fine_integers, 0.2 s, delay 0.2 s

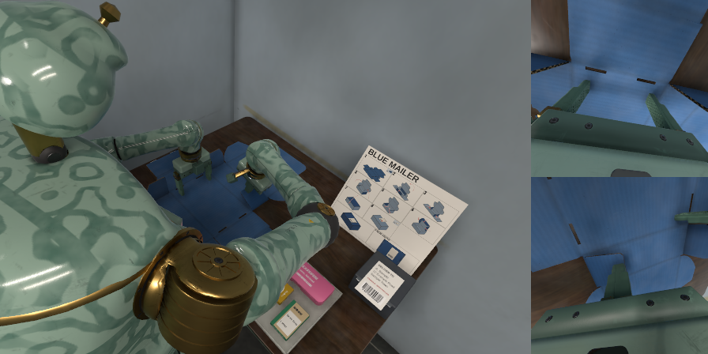R 569 -15 768, 16 27 -95, 24 92 30, 0. L 511 162 735, -1 -5 -100, 96 -28 0, 99. Base. Camera -45 -363 1532, 64 31 -71, 50 -86 8
56874,-1465,76769,3951,29629,4362,0,51101,16210,73509,24840,18729,-600,9911,0,0,0

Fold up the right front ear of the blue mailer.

50852,-2909,81477,4005,30026,3295,18,50904,16484,72267,24849,18777,-675,9994,-4,-7,-2
